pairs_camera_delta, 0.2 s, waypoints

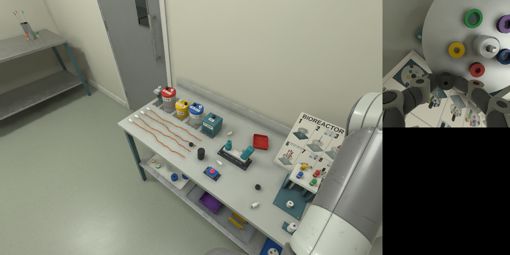R 679 255 735, 0 70 72, -100 3 -3, 22, tips 0 -24 177, 30 125 157, 0 21 179, -30 125 157. Base. Camera 878, 0 -70 -71

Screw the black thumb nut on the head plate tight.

position x=-1 y=-1 z=+1 rotation rx=+0.0 ry=+3.5 rz=+3.6 grip=-16 thumb thumb_x=+0 thumb_y=+9 thumb_z=-4 index index_x=+0 index_y=+0 index_z=+0 middle middle_x=+0 middle_y=-13 middle_z=-5 ring ring_x=+0 ring_y=+0 ring_z=+0 | base forward=+0 left=+0 turn_left=+0.0
